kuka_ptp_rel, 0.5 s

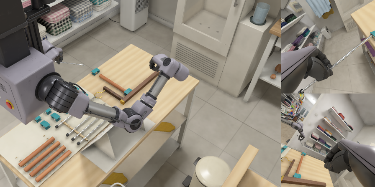R joints 39 27 88 87 -90 -49, 601 -251 1142, 17 47 -87, 29 82 50, 0, tips 13 42 124, 21 52 125, 5 51 125, -12 41 60, -27 38 55. L joints 3 14 99 -4 -69 30, 491 400 879, -1 1 -100, -89 -45 0, 2, tips 15 -39 124, 21 -56 125, 5 -55 125, -12 -43 56, -28 -40 51. Torso joints 533. Base. Camera -431 -907 2231, 56 39 -73, 62 -78 5

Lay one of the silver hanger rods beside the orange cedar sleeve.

R: PTP_REL {A1 -0.04, A2 0.10, A3 0.04, A4 0.07, A5 -0.01, A6 0.01}
L: PTP_REL {A1 15.42, A2 1.96, A3 -18.49, A4 16.11, A5 6.66, A6 -26.78}
L: GRIP(0.0)
SET_base({forward -0.1, left 0.3, turn_left 0.00})
